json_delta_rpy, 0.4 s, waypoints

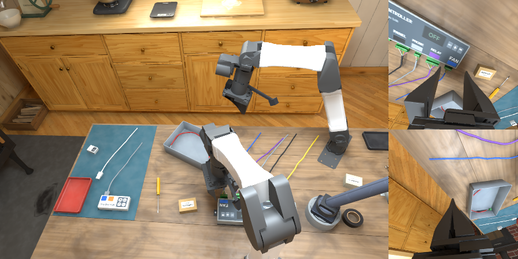R 395 -135 153, 14 10 -98, -22 97 7, 0. L 272 176 103, -1 0 -100, 65 76 -1, 53. Camera 65 488 880, 45 -47 -76, -78 -63 -8

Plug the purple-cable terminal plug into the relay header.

{"right": {"position": {"x": -24.8, "y": 42.4, "z": -6.1}, "rotation": {"roll": 5.3, "pitch": 4.3, "yaw": 7.4}}, "left": {"position": {"x": 23.3, "y": 91.8, "z": 23.4}, "rotation": {"roll": -1.3, "pitch": -0.5, "yaw": 23.5}}}
